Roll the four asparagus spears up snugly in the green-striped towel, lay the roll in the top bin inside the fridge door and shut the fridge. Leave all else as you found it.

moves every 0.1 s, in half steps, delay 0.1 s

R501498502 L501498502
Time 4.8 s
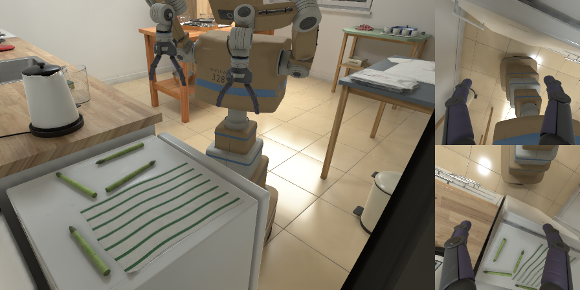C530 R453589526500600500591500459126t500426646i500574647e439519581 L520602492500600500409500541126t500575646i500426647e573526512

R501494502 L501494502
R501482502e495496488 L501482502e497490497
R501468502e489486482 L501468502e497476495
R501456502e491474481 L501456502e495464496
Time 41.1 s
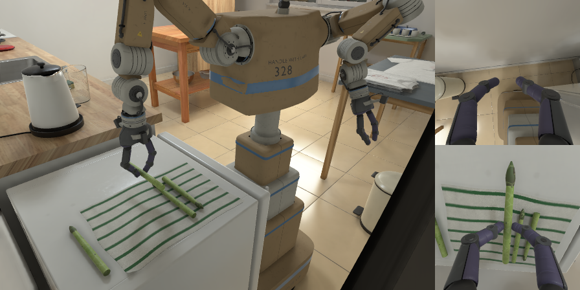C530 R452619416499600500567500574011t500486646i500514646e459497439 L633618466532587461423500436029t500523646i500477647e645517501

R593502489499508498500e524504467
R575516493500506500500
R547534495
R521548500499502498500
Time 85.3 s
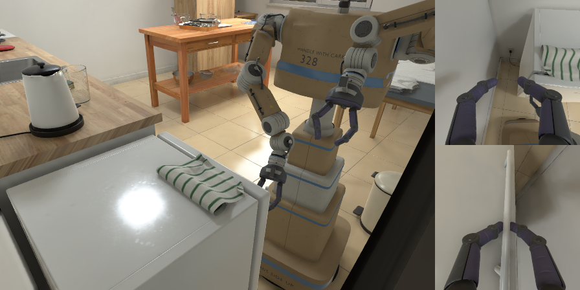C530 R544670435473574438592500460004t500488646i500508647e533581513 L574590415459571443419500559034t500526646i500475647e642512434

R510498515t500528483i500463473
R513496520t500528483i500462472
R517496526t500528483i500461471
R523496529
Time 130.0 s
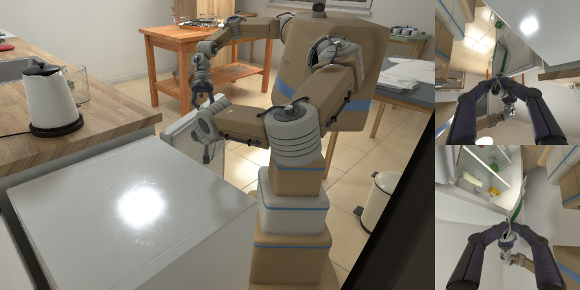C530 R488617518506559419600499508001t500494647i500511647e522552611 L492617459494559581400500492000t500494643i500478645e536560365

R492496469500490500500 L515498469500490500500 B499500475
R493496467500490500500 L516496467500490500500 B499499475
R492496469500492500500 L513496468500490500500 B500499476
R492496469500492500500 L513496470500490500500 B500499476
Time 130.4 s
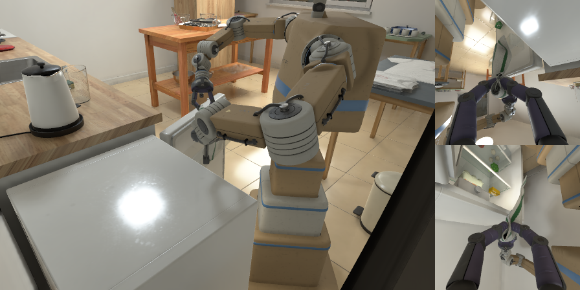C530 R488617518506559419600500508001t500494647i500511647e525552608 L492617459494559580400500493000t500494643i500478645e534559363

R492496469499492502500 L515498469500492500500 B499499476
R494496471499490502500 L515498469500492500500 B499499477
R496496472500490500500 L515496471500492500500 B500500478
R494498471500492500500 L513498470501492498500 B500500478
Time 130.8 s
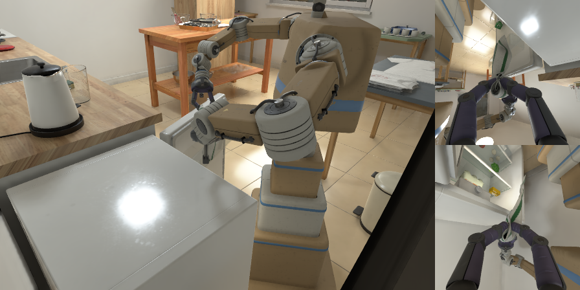C530 R488617518506559419600500508001t500494647i500511647e529552606 L492617459494559580400499493000t500494643i500478645e532557363

R492498471500492500500 L512498472500492500500 B499499478
R495496474500492500500 L514496473500492500500 B499499478
R495496474500492500500 L514496475500492500500 B499499478
R495498474500492500500 L512496474500492500500 B500500479
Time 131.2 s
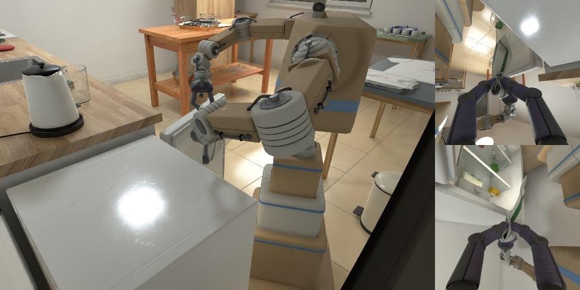C530 R488617518506559420600500508001t500494647i500511647e531552602 L492617459494559580400500493000t500494643i500478645e531554363

R495498474499492502500 L512496474502492501500 B500500480
R495496476499494502500 L512498474502492501500 B499499480
R495496476500494500500 L514498475500492500500 B499499481
R496496478498494499500 L515496477500494500500 B500499482
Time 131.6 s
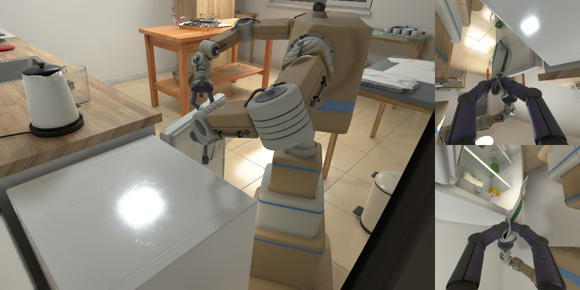C530 R488617518506559419600500508001t500494647i500511647e534553598 L492617459494559581400500493000t500494643i500478645e529551363

R496496478500494500500 L511496478500494500500 B500500482
R496498478500492500500 L509498478500494500500 B499500482
R496496478499492502500 L511496478500494500500 B499500483
R498496479499494502500 L512496479500494500500 B500499484
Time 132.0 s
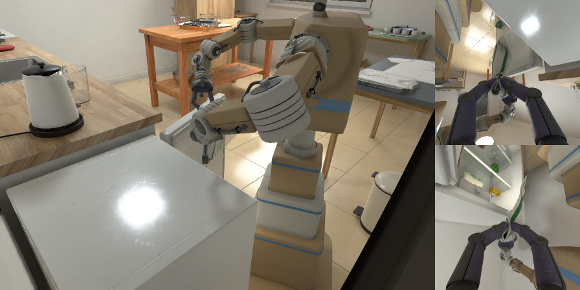C530 R488617518506559419600499507001t500494647i500511647e537553594 L492617459495559581400500493000t500494643i500478645e527548364

R497496482500496500500 L511496482500494500500 B500499485
R496498484500496500500 L509498484500494500500 B500499486
R499498483500494500500 L509496482499494502500 B499500486
R499496483500494500500 L509496482499496502500 B499500487
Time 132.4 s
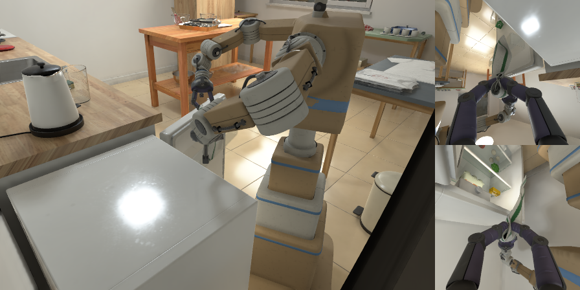C530 R488617518506559419600500507001t500494647i500511647e539553591 L492617460495559581400500493000t500494643i500478645e526545365

R498496485500496500500 L509496484500496500500 B500500487
R498496487499496502500 L508498486500496500500 B500499488
R499498489 L506498487500496500500 B500499489
R501496490500496500500 L508496488500496500500 B500500490
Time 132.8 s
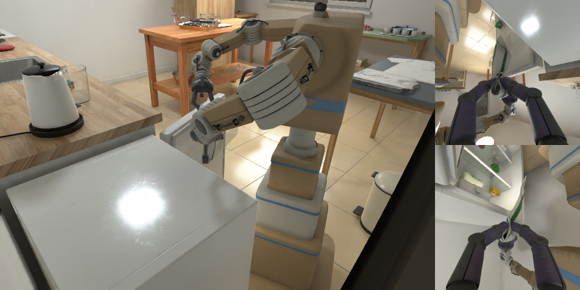C530 R488617518506559419600500507001t500494647i500511647e540553587 L492617459495559581400500494000t500494643i500478645e525543366

R500496487 L508496488500496500500 B500500491
R500496487500496500500 L506496487e514500494 B499500492
R500498492 L507496492500498500500 B499500493
R502496494 L509496492500498500500 B500500493
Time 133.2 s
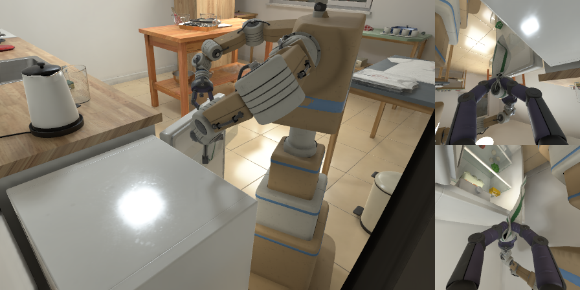C530 R488617518506559419600500507001t500494647i500511647e542553584 L492617459495559580400500493000t500494643i500478645e524541367

R502496494500498500500 L507498492500498500500 B500500494
R502496494 L504498495500498500500 B500500495
R502496494 L504496495 B500500496
R503496497499498502500 L506496495500498500500 B500500496
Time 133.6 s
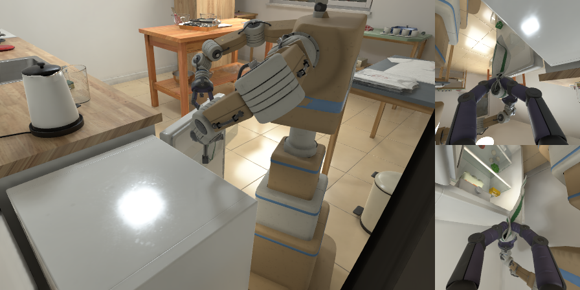C530 R488617518506559419600500507001t500494647i500511647e542553582 L492617459495559580400500494000t500494643i500478645e524541367

hold
R504496499 L503496497 B500499498
hold
hold
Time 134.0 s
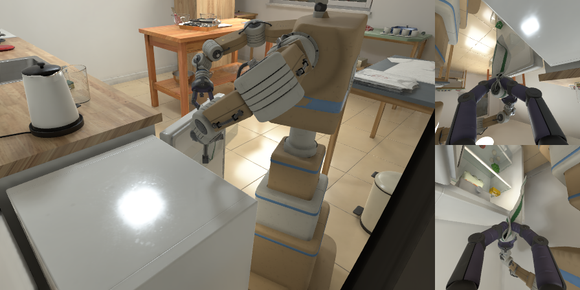C530 R488617518505559419600500507001t500494647i500511647e543554582 L492617460495559580400500493000t500494643i500478645e524540368

hold
hold
hold
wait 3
R514492546500514494500 L492492543500504494500
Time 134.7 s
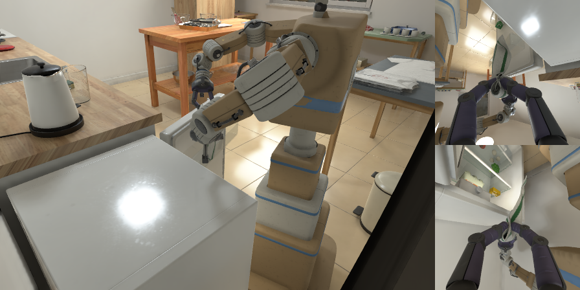C530 R488617519505559419600500507001t500494647i500511647e543554582 L492617460495559580400500493000t500494643i500478645e524540368

R524488588500528485500 L481490588500508485500
R528488610499536481500 L476488610499508481500
R530490606500538477500 L480488607498506479500
R531492594499538475500 L484490597496504478500
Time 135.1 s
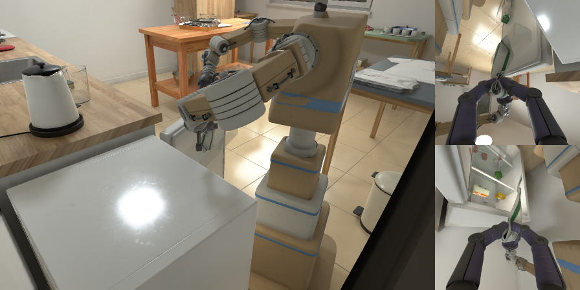C530 R492616536495559420599490486001t500494647i500511647e550552598 L488616477505559580401511498000t500494643i500478645e510548374

R533492589497540474500 L485492594497502476500
R536494585497540474500 L488494590495500476500
R537496581496540472500 L493494590493498475500
R539498580494542469500 L497496591489496472500e438518592
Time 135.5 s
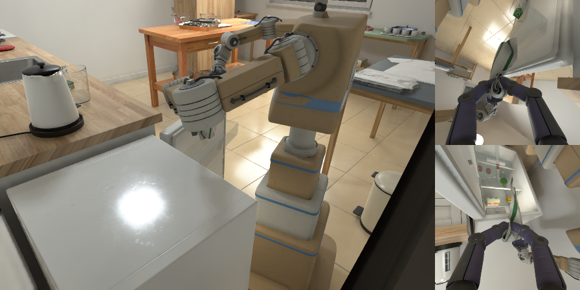C530 R498615555482560422586471458001t500494647i500511647e564553615 L485615497518560578404529499000t500494642i500478645e493558389

R544500579493546467500 L500498594488494469500e441512604
R547500580492550464500 L503500597485492466500
R549504581489554459500 L505504599481488463500
R546506572487552459500 L505504589480486463500
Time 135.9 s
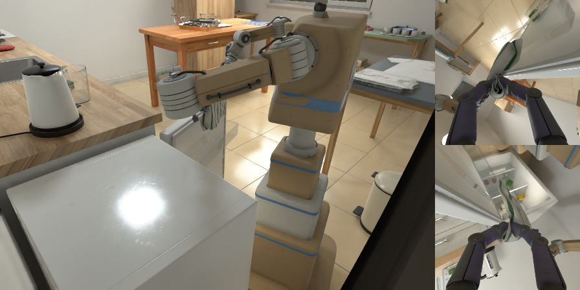C530 R506616573471562427556450434000t500494647i500511647e581554626 L485616518529562573414551491000t500494642i500478645e481561411

R542506562483552458500 L506504581478482462500
R533506545483550458500 L506506558478476462500
R521506527483544460500 L504506537479472465500
R510506509480540461500e504506501 L502508515480466463500
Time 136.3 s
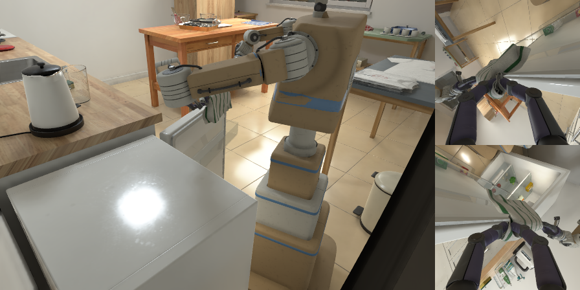C530 R514618585464564433511431429000t500494647i500511647e594556631 L486618533537564567435570470000t500494642i500478645e476563431

R502508499478538462500e496506499 L501508502480462463500
R499508496480538463500 L501508498480462463500
R501508496478538460500 L502510499478462462500
R501508496478538460500 L502510499478462460500
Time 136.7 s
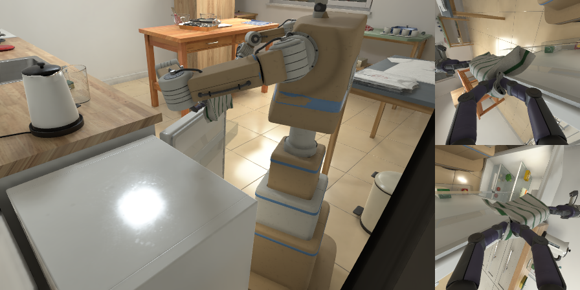C530 R514620586463564433471423443000t500494647i500511647e596558631 L486620535537564567467577445000t500494642i500478645e477566435

R501510496479538458500 L502510499478462460500
R499510496478538460500 L502510499478462460500
R501508496478540460500 L502508499478460460500
R501506496478540460500 L504508499478460460500
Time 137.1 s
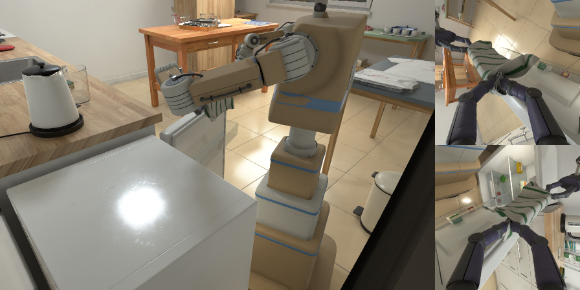C530 R514623586463564433436430468000t500494647i500511647e595561630 L486623535537564567507570429000t500494642i500479645e478570436

R501506496479538458500 L502506499476462460500
R501508496479540458500 L502506499476460460500
R501506498481540459500 L501506498476460462500e504506507
R501506496481540459500 L502506499476462462500
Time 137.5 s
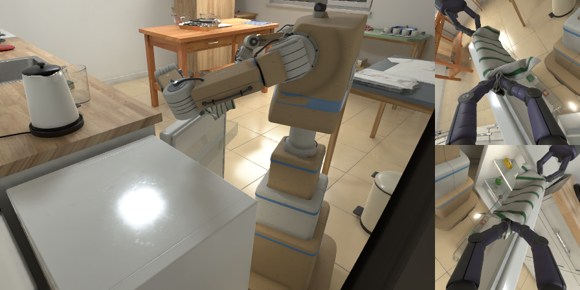C530 R514625586463565433413451501000t500494647i500511647e595564630 L486625535537565567547549427000t500494642i500478645e479573437

R501504496483538460500 L502504499478462462500
R502504499483538460500 L501506498477462464500
R502504499484538462500 L501504498477462466500
R502504499485536464500 L501504496476464468500
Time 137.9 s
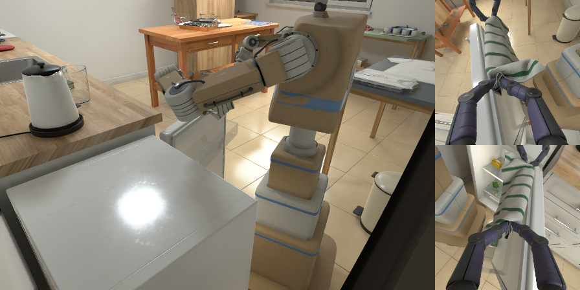C530 R514627585464566434407480531000t500494647i500512647e594566629 L486627536536566566576520438000t500494642i500478645e480575438

R502504499487534465500 L501504496475464470500
R502504499490534464500 L499504496476466474500
R502504501494534465500 L499504496476466476500
R502502499495532467500 L501504496475466478500
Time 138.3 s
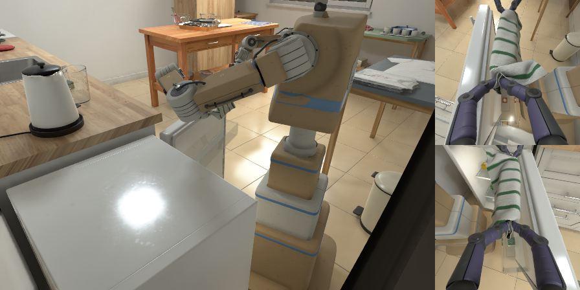C530 R514628585465569437415505552001t500495647i500512648e593567628 L487628536535569563589495455000t500494642i500479645e481577441

R502502499496530470500 L501504496476470481500
R502500501499520481500 L499500496484480489500
R504498501
L500496494498498501500
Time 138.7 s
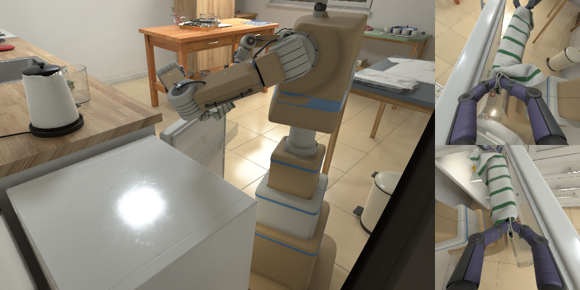C530 R514630585467574441430523567000t500495647i500512648e591568627 L487629536533574559594477476000t500494642i500479645e481577444

hold
hold
hold
hold
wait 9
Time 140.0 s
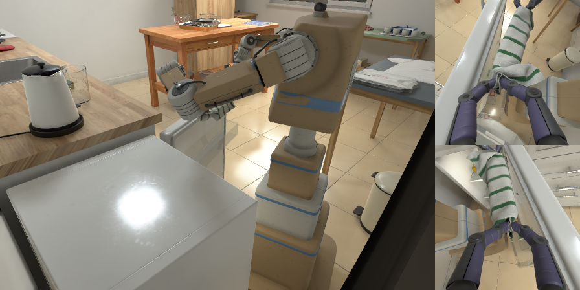C530 R514630585467574441430523568000t500495647i500512648e591568627 L487629536533574559594477477000t500494642i500479645e481577444

hold
hold
hold
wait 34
R499528502514500489500e469494491 L501530498483494508500
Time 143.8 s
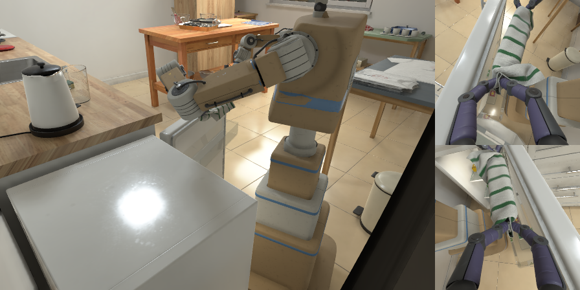C530 R514630585467574441430523568000t500495647i500512648e591568627 L487629536533574559594477477000t500494642i500479645e481577444

R497562503526500481500e445496480 L502564501469490512500
R494576507531502480500 L501578502464490515500
R494578505530502482500 L501580502466490515500t500480485
R499578502527502485500 L501580498473492513500
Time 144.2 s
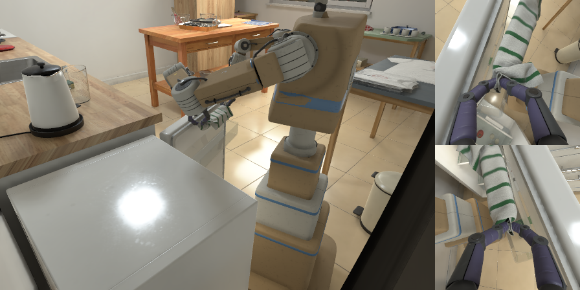C530 R512643586476586454434520572000t500495646i500512648e583568624 L487643537524586545597480486000t500494642i500479645e483577452

R502578501522504488500 L499578496478494510500
R501574502517504490500 L497576495483494510500
R501572502515502492500 L495572494485496508500
R501562502t500530480 L495562494492498506500
